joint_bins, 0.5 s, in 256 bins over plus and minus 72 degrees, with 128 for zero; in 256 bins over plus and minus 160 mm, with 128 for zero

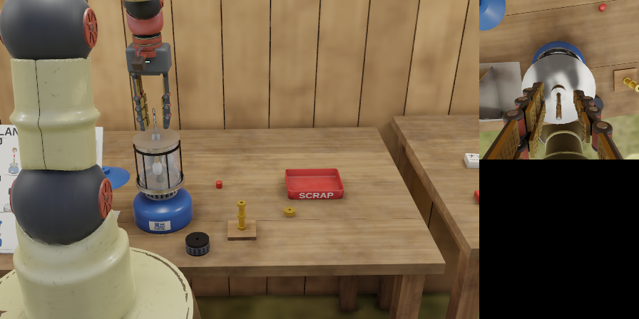R joints 2 14 23 94 0 49 1, 598 -17 275, 0 0 -100, -4 -100 0, 37. Torso joints 247. Base. Camera -600 -268 825, 88 4 -48, 4 -100 -1

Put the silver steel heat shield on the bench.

128 130 130 128 128 124 128 72 128 128 128 128
